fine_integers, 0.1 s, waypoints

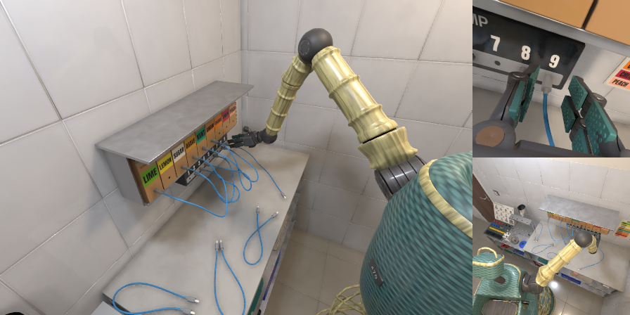R 646 -788 255, 86 -33 -39, -36 -93 1, 42. Base. Camera 502 318 919, 10 -81 -57, -99 -10 -2
64564,-78833,25483,24146,-4443,16052,4244,0,0,0

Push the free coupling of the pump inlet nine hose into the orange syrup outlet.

60121,-76644,24746,25221,-1955,16816,4243,-1,0,-8
